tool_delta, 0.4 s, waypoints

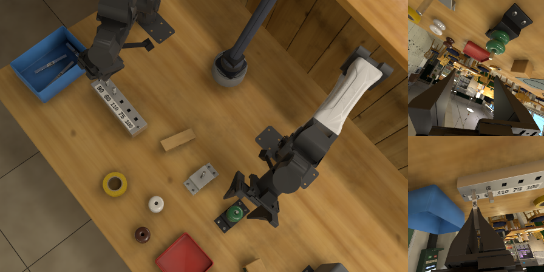R -134 1065 510, -37 88 -31, 65 1 -76, 7. L 210 1031 170, -59 61 -53, 79 27 -55, 75. Camera 1150, 11 94 31, 99 -12 0

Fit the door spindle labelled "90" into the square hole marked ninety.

R503500506500499500493
